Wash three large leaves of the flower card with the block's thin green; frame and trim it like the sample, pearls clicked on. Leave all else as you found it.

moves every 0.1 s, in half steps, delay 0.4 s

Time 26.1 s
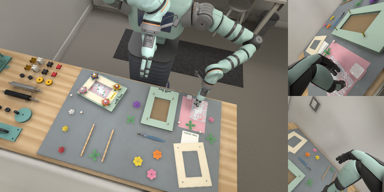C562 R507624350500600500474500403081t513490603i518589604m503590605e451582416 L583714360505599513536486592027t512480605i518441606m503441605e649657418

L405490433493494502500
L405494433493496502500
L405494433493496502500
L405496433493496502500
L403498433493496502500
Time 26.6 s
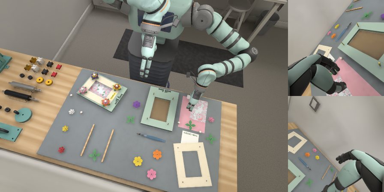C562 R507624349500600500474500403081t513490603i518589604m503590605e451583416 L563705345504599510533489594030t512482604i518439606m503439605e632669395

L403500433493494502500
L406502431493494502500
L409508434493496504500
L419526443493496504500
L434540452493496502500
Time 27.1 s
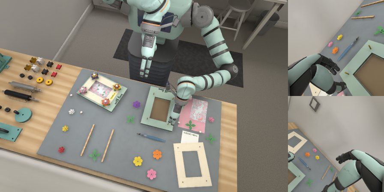C562 R507624350500600500474500403081t513490603i518589604m503590605e451582416 L537704325502600506529494595030t512482604i518439606m503439605e605674378

L459544473
L486540490496500501500
L500524500
hold
L501500502
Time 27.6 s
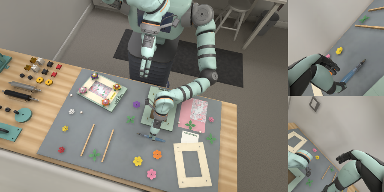C562 R507624349500600500474500403081t513490603i518589604m503590605e451582416 L515711309501600502526498597030t512482604i518439606m503439605e582674373

hold
L500500502
L505512503500502500500
L509524504500506502500
L507524504
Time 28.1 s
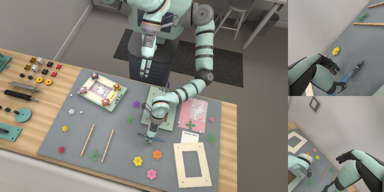C562 R507624350500600500474500403081t513490603i518589604m503590605e451582416 L514716308500600500526500597030t512482604i518439606m503439605e581676374

L503520503500502500500
L499510504
hold
hold
L500498502
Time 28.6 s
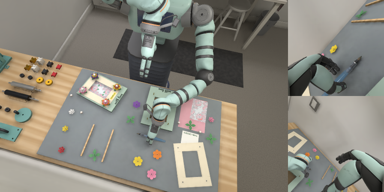C562 R507624350500600500474500403081t513490603i518589604m503590605e451582416 L516721309500600500528500596030t512482604i518439606m503439605e583678375

Lt501497500i500503500m500503500
Lt501495500i500505500m500505500
Li500506500m500505500
Lt500496500i500506500m500505500
Lt500496500i500506500m500505500
Li500507500m500505500
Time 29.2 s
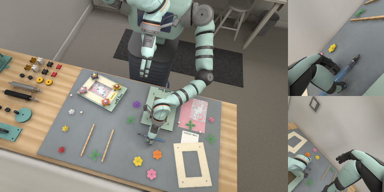C562 R507624350500600500474500403081t513490603i518589604m503590605e451582416 L515722309500600500529500596026t513480604i518441606m503442605e583678375

Lt500497500i500507499m500505500
Lt500496500i500508499m500506500
Lt500501500i500504500m500501500
Lt500493498i499505499m500502499
Lt501485495i499508497m500503498
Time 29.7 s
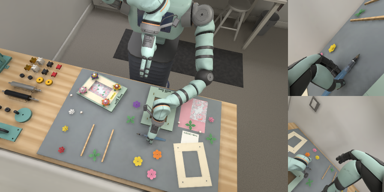C562 R507624350500600500474500403081t513490603i518589604m503590605e451582416 L515722309500600500529500596014t513475604i518449606m503449606e583678375

Lt502480493i499511495m500505497
Li499511495
Lt502481494i499513495m501507497
hold
hold
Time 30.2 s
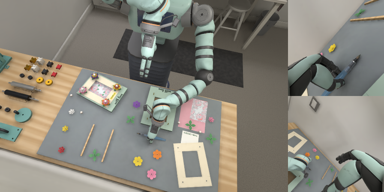C562 R507624350500600500474500403081t513490603i518589604m503590605e451582416 L515722309500600500529500596010t513474604i518451606m503451605e583678375

hold
hold
Lt503481493i500508497
hold
hold
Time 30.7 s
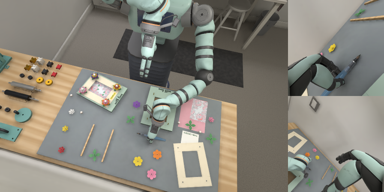C562 R507624350500600500474500403081t513490603i518589604m503590605e451582416 L515722309500600500529500596009t513473604i518452606m504451605e583678375

hold
Lt501482493i499509497
Li499506498
hold
hold
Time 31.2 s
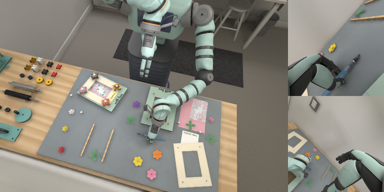C562 R507624350500600500474500403081t513490603i518589604m503590605e451582416 L515722309500600500529500596009t514473604i518451606m504451605e583678375

hold
L500486502
L500470502
L498444501t502483494
L500420502498502500500
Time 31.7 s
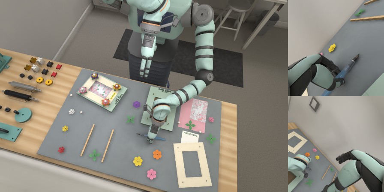C562 R507624350500600500474500403081t513490603i518589604m503590605e451582416 L515722309500600500529500596009t514473604i518451606m504451605e583678375

L507398504494508499500t501483494
L515386506491514496500t499483494
L530402505482528491500
L544426507472542489500t498483493i500507498
L552454507470548488500
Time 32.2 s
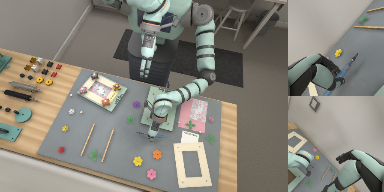C562 R507624349500600500474500403081t513490603i518589604m503590605e451582416 L516705308500600498531502595009t514472604i518450606m504450605e585673372

L554478507468548486500
L552492513468548486500
L552498521470548488500e584492535
L554498532470548488500
L555500545468548488500
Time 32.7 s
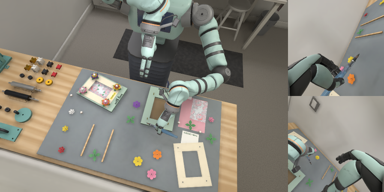C562 R507624350500600500474500403081t513490603i518589604m503590605e451582416 L528688309505596472564518574009t513471604i518449606m504449606e603668374

L556500557468548488500
L559500568468548486500
L561500577470548486500
L558502581472546489500
L545502569477536492500
